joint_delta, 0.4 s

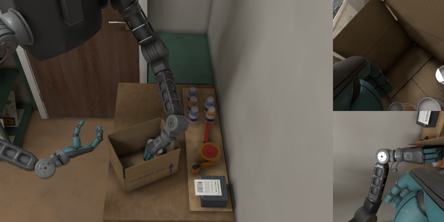R joints -13 49 -27 102 145 -63 11, 299 -134 384, -41 79 45, 65 60 -47, 53, tips 15 13 124, 21 81 126, 4 81 125, -12 81 122. L joints 28 15 -48 62 66 -70 -99, 463 69 123, 13 2 -99, 47 88 8, 48, tips 15 -15 124, 21 -79 126, 4 -79 125, -13 -78 122. Torso joints 694. Base. Camera 1010 -547 1398, -42 50 -76, 74 68 5

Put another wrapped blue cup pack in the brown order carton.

R500500500500500500500501t500500500i500500499m500500500r500500500 L478612547764511405678507t500504500i500497500m500496500r500495500 B500500500
